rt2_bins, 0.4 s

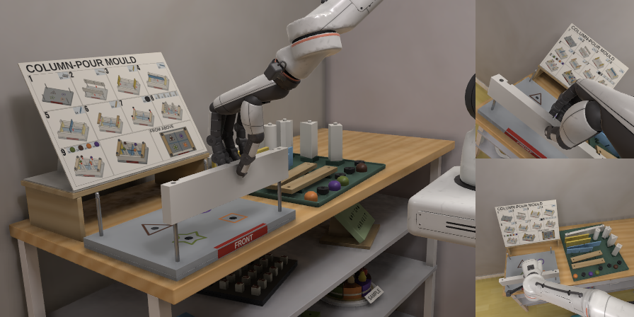R 472 357 168, 11 5 -99, 99 8 12, 17, tips 21 46 177, 30 85 178, 6 83 177, -18 81 173, -39 81 155. Base. Camera -174 1159 426, 60 -76 -23, -79 -61 -4

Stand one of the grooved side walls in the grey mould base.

0 128 128 123 128 128 128 252 128 128 128 128 128 128 128 128 128 128 128 128 128 128 128 128 128 128
